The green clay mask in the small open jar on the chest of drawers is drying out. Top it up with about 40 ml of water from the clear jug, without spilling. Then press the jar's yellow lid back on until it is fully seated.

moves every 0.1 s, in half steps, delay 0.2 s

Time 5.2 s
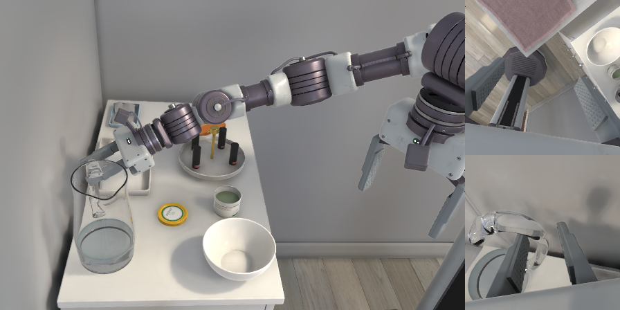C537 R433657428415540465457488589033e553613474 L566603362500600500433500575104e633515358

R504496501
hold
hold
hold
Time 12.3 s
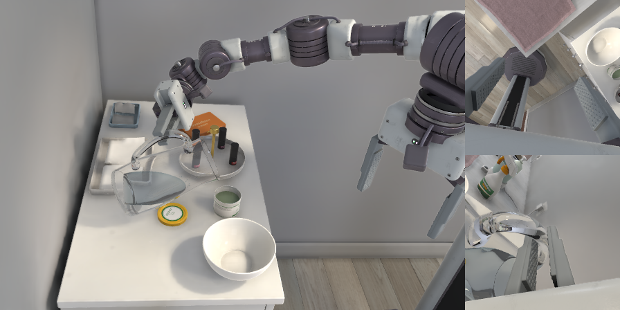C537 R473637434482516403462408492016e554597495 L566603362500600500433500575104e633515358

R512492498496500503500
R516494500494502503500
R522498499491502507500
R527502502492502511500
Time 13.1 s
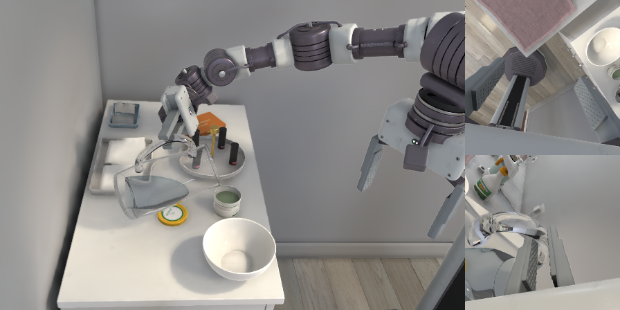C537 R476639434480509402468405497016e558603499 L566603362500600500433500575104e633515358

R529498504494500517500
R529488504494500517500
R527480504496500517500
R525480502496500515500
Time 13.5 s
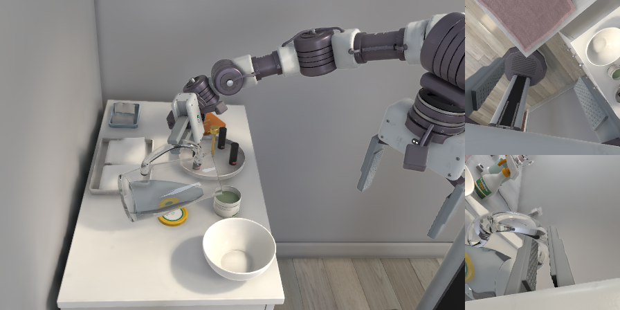C537 R481641435479504402477403501016e563607502 L566603362500600500433500575104e633515358

R520480501496500513500
R516484502496500511500
R510486501
hold
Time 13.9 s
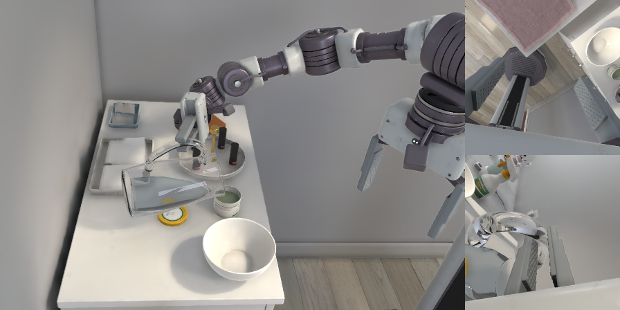C537 R484639436479501402484401502016e566608506 L566603362500600500433500575104e633515358

hold
hold
hold
hold
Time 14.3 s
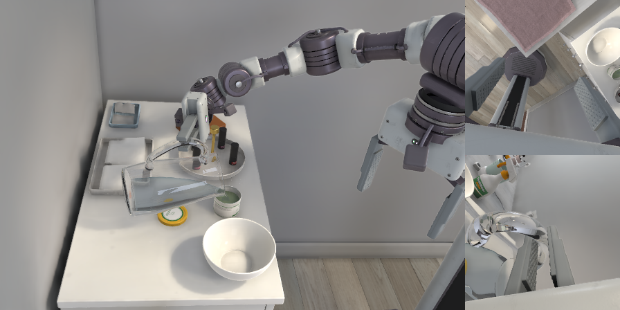C537 R484639436479501402485401502016e566608506 L566603362500600500433500575104e633515358

hold
hold
hold
R508490499497500507500
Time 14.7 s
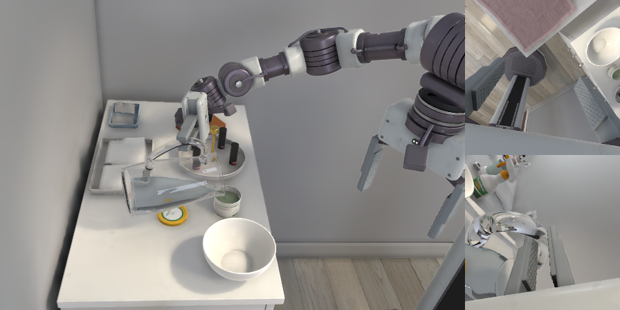C537 R484639436479501402485401503016e566608506 L566603362500600500433500575104e633515358

hold
hold
hold
hold
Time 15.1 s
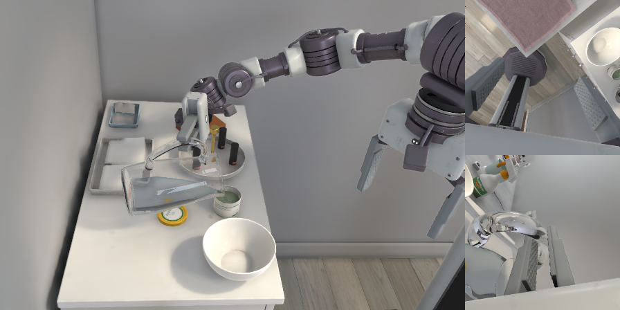C537 R484639436479500402486401503016e566608505 L566603362500600500433500575104e633515358

hold
R506490501498500502500
R502494500500500498500
R495498497501500494500
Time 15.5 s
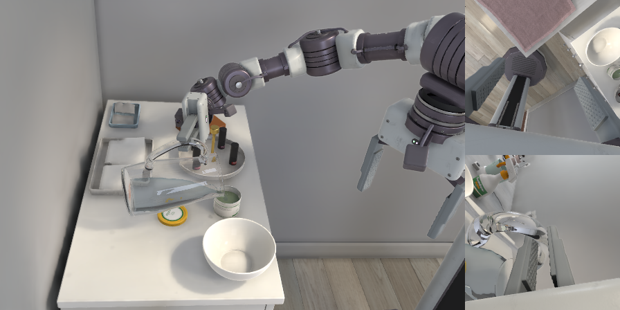C537 R484639436479500402486401503016e566608505 L566603362500600500433500575104e633515358

R487502494501500490500
R483500494502502486500
R481488495502502484500
R481476495504500483500
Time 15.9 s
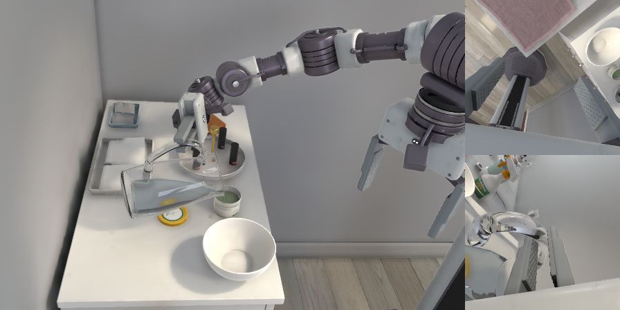C537 R481641435480503402479402501016e562607502 L566603362500600500433500575104e633515358

R483470494502500484500
R483472494502500484500
R487476494502500484500
R487476496502500486500
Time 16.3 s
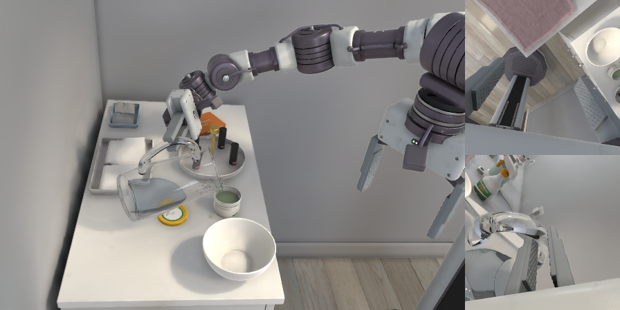C537 R477639434480509402466406498016e557602498 L566603362500600500433500575104e633515358

R491478495502502488500
R495480497501502492500
R502484498
R506488499498500498500
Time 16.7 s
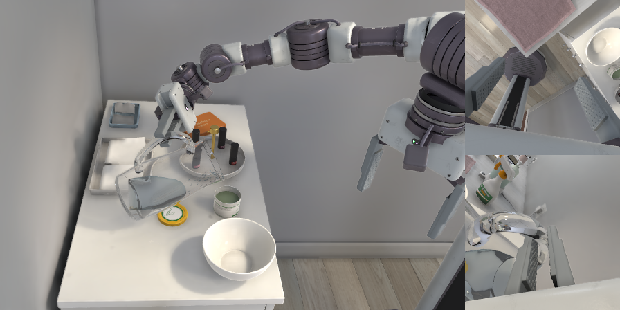C537 R473636433481514403456410496016e554598494 L566603362500600500433500575104e633515358

hold
hold
hold
hold
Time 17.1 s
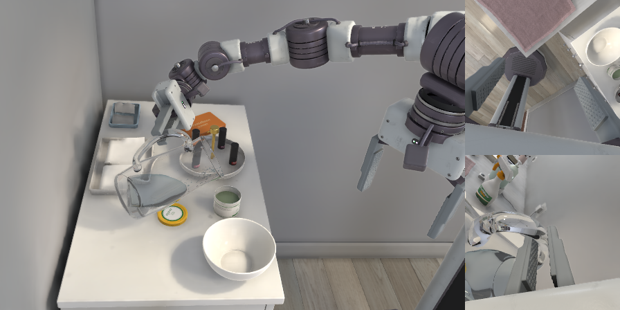C537 R472636433481514403454411496016e553598493 L566603362500600500433500575104e633515358

hold
R512490498
R514488496
R514488496500500500500
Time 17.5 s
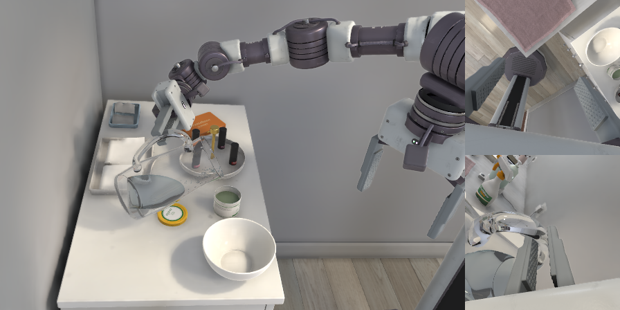C537 R472636433481514403454411496016e554598494 L566603362500600500433500575104e633515358

R512488498
hold
hold
R510492497498500500500
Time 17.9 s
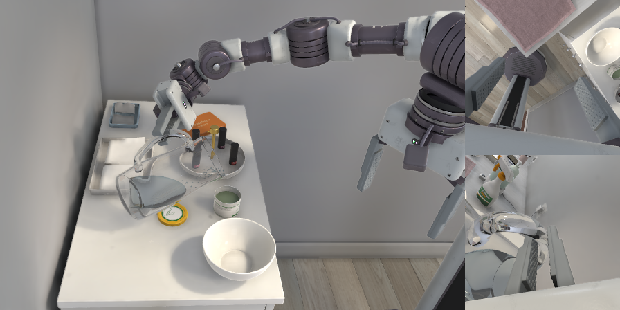C537 R473635433482515403454412496016e554598495 L566603362500600500433500575104e633515358

R509492493500500498500
R510490486501500494500
R509486480502498490500
R510482470504498483500
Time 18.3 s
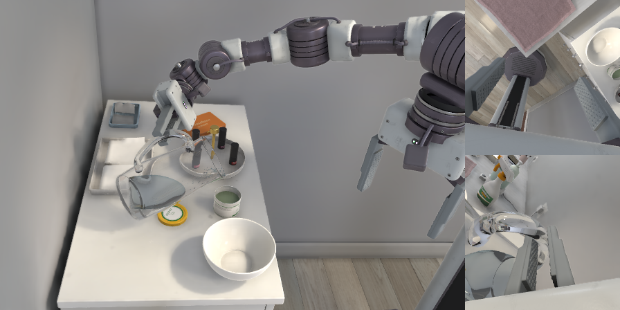C537 R473636432482515403452412495016e554597495 L566603362500600500433500575104e633515358

R508480458503500479500
R507476450502504475500
R505476449502508471500
R499480454502516469500
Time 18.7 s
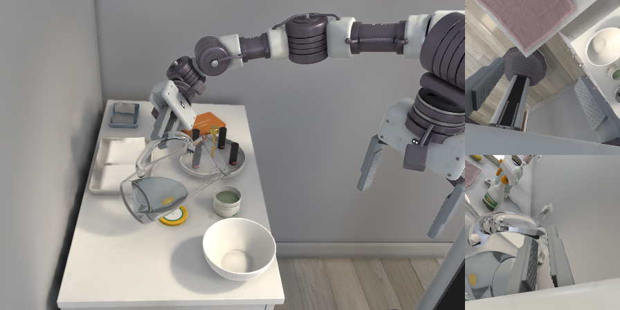C537 R473634426484521403442419492016e552594493 L566603362500600500433500575104e633515358

R496486460502524469500
R494492471502528471500
R493494477500530470500
R491496481498530470500 L506498501
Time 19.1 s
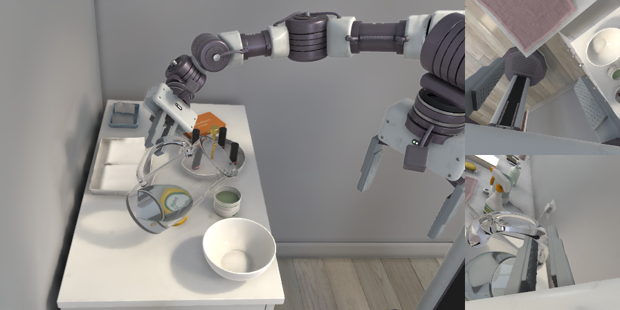C537 R471632417478526406427432498016e553596495 L566603362500600500433500575104e633515358

R489498481495530468500
R486500486495532468500
R482498490493532469500
R481502497492532471500e494508489
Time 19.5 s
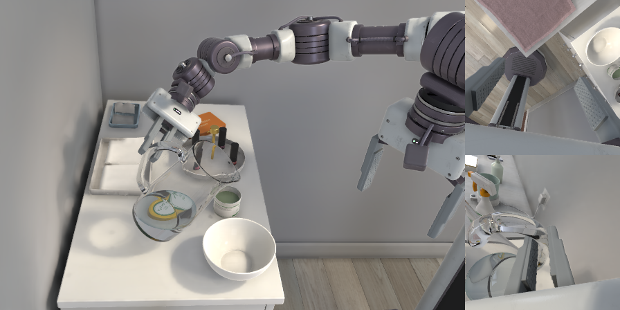C537 R468634413465532412416447515016e555599496 L566603362500600500433500575104e633515358

R480506501490530471500e491510483
R477514505488530471500
R475522508487532470500
R473524512486532472500
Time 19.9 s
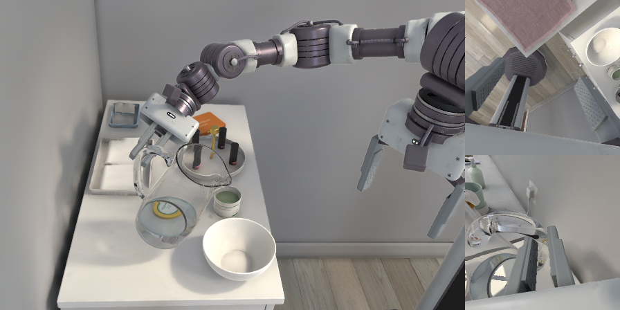C537 R462636413453535419414464535016e556602495 L566603362500600500433500575104e633515358

R470524517484534472500
R467522523482534474500
R465524525482534474500
R464522528482536476500
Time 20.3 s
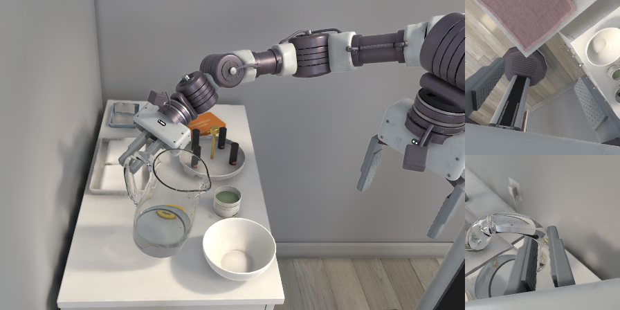C537 R455642415442538428419481556017e556607491 L566603362500600500433500575104e633515358

R460520528483536480500
R456512531486538488500
R452508533491540493500
R454504533493538495500
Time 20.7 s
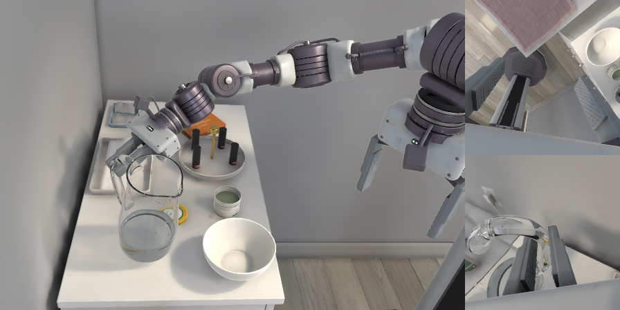C537 R447648420431539439433496574018e556611486 L566603362500600500433500575104e633515358

R458500528493534497500
R465504525494528499500
R476510518496522499500
R489518510496514499500
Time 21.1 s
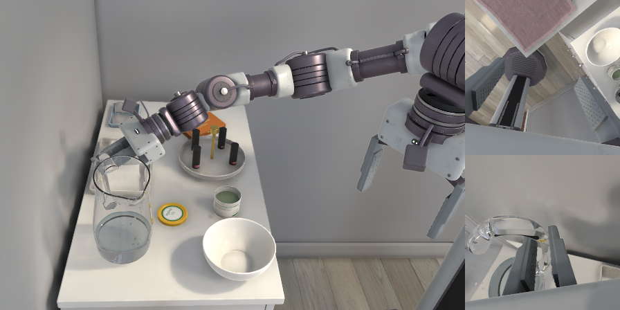C537 R437651426419539458453498588018e555614479 L566603362500600500433500575104e633515358

R501520504498506500500
R508522501
R508516501502500502500
R506506499
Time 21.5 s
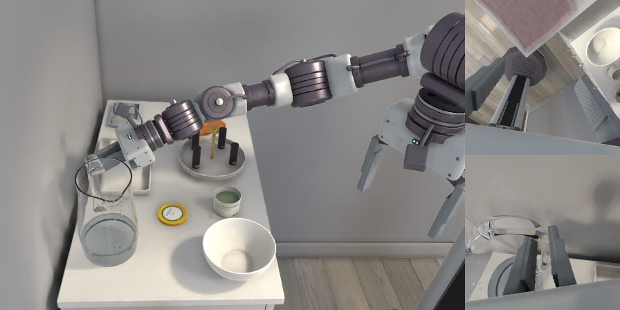C537 R434655428415539464460498592016e554616475 L566603362500600500433500575104e633515358

R506504497504500499527
hold
hold
R504498501500500500500
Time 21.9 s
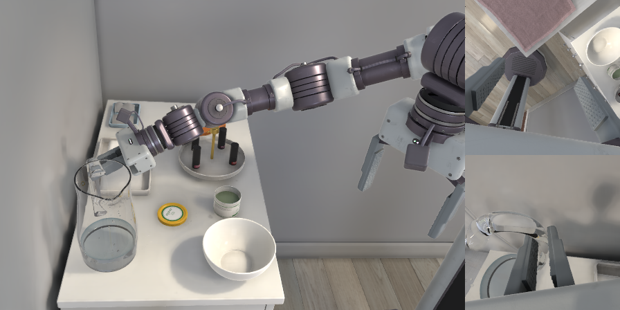C537 R434657428415539465460497592020e554616473 L566603362500600500433500575104e633515358

hold
hold
hold
R506496501
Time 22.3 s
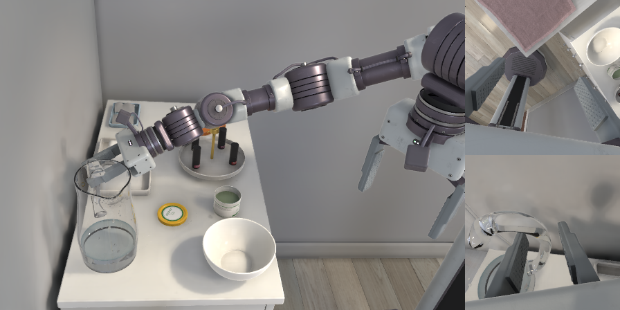C537 R433658428415539465460497592043e554616473 L566603362500600500433500575104e633515358

hold
hold
hold
hold
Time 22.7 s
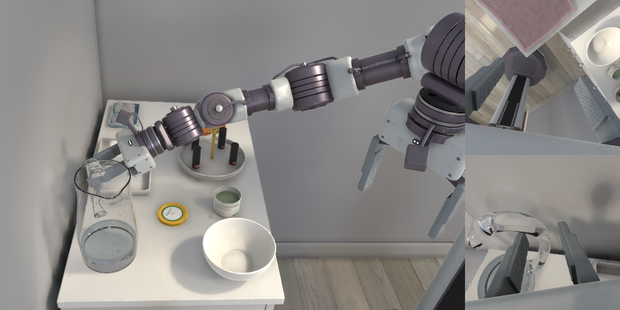C537 R434658428415539465460497592043e554616473 L566603362500600500433500575104e633515358

hold
R502498500
R500498502
hold
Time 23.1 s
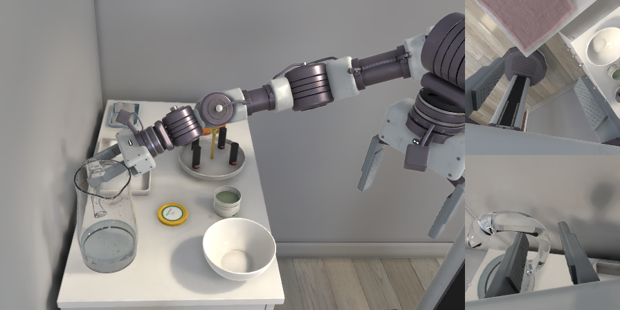C537 R434658428415539465460497592043e554616473 L566603362500600500433500575104e633515358

hold
hold
R512492502
R519488507
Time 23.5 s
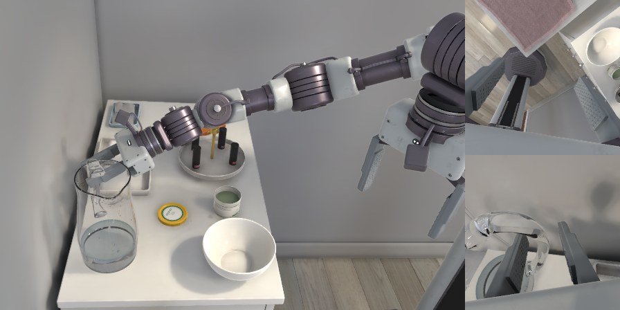C537 R433658428415539465460497592043e554616472 L566603362500600500433500575104e633515358

R534482513
R547478519500500498504
R565478527503498492500
R575482531505496481517e518470582
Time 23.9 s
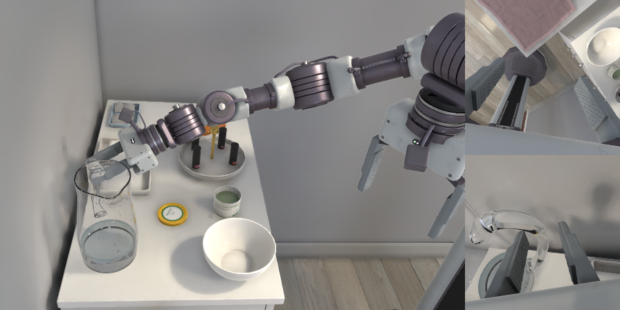C537 R437656430415540465461497592043e557617481 L566603362500600500433500575104e633515358

R580500533513494462500
R579516531518492445526
R580528524523494434500
R586536518524496432522
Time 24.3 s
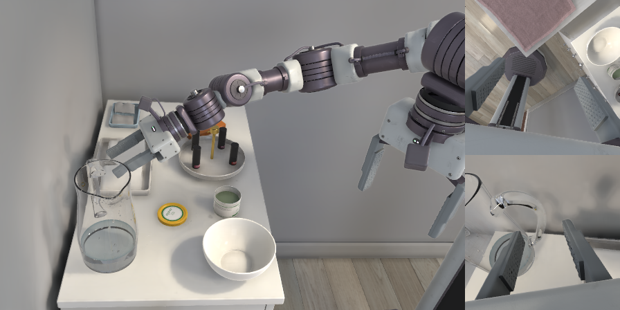C537 R450655436424555466458499591062e559610494 L566603363500600500433500575104e633515358

R592546505525504434500
R594554494525514436500
R590560493524526442500
R578560495521532452500
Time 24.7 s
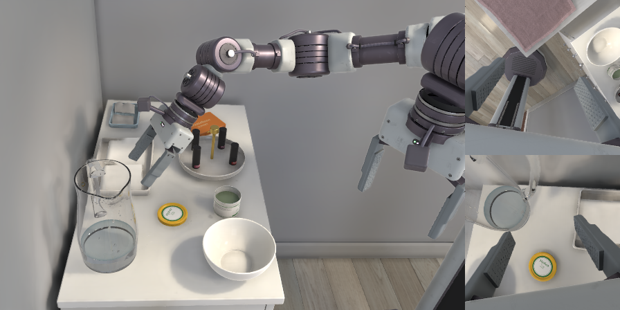C537 R465663439454586476459503591088e551603483 L566603362500600500433500575104e633516358

R561560499517528465500
R542554500511518476500
R524540500504510487500
R512526500501504496500
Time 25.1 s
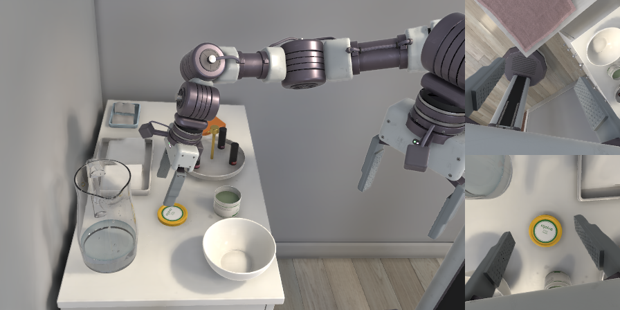C537 R478675438478597494477501597088e547603469 L566603362500600500433500575104e633515358

R506510501
hold
hold
hold
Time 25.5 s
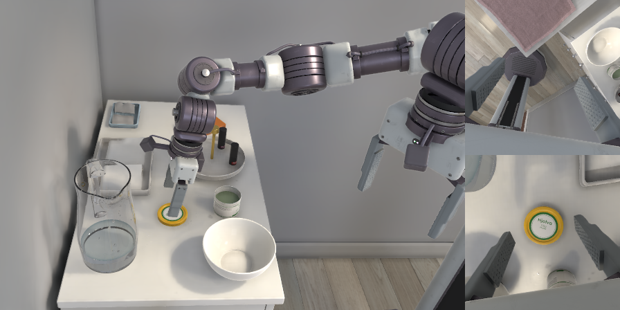C537 R479680438481598496479500598088e547604467 L566603362500600500433500575104e633515358

R504504499
R504514499
R506530499
R506540501
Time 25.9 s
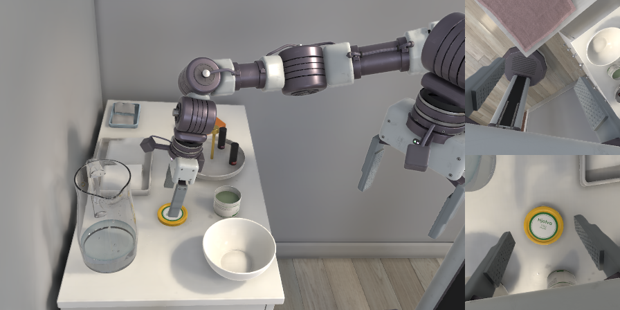C537 R479681438481598496479500598088e547604467 L566603362500600500433500574104e633515358

R506542501
R506536501
R506526499500500502500
R506518499
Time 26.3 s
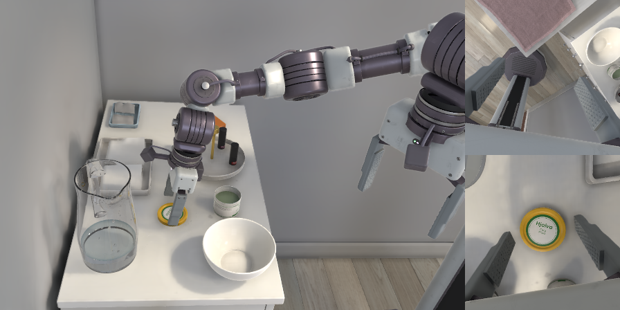C537 R479688438481598496479500598088e548607465 L566603362500600500433500575104e633515358

R504508499
hold
hold
hold
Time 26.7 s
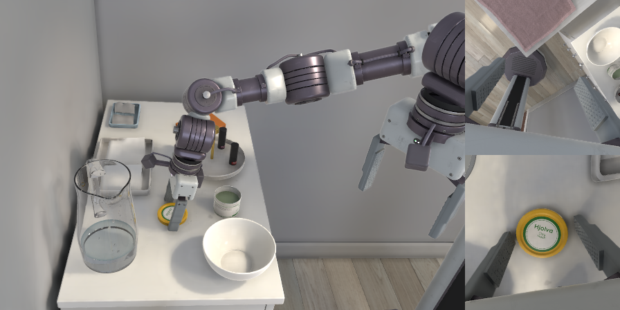C537 R480691438480598496479500598087e548608465 L567603362500600500433500575104e633515358

R504506499500500500490
R504506499500500500490
R504506499500500500490
R504504499500500500460
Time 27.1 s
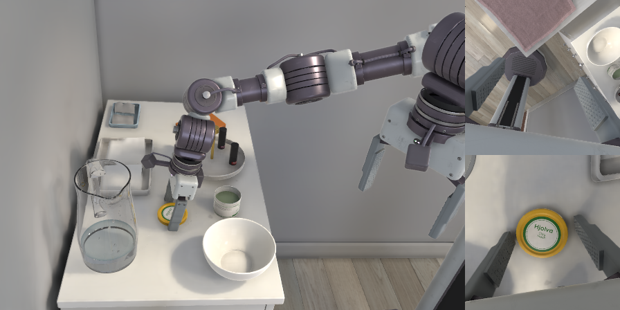C537 R480691438480598496479500598087e548608464 L567603362500600500433500575104e633516358

R504502499500500500460
R504500499500500500460
R504500501500500502490
R504500501500500502490
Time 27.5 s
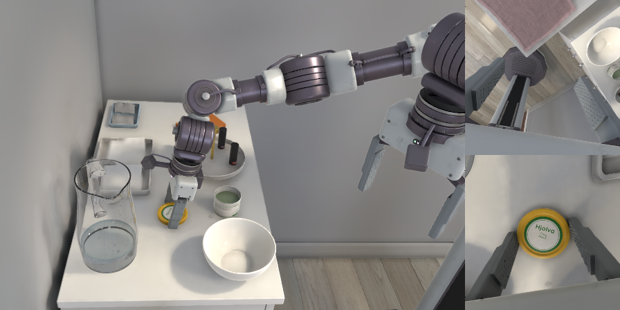C537 R480692438481598496480500598072e548608464 L566603362500600500433500575104e633516358

R504500501500500500490
hold
hold
hold
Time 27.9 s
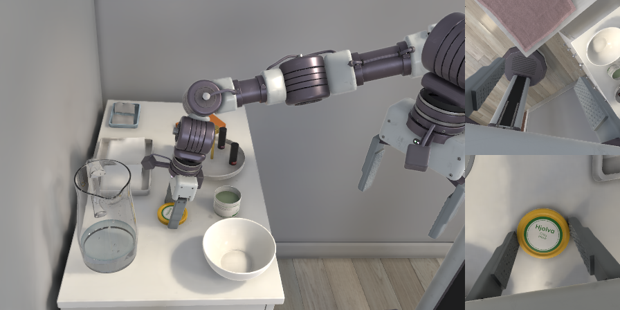C537 R480692438481598496480500598072e548608464 L566603362500600500433500574104e633516358

hold
hold
R506492501
R506484501
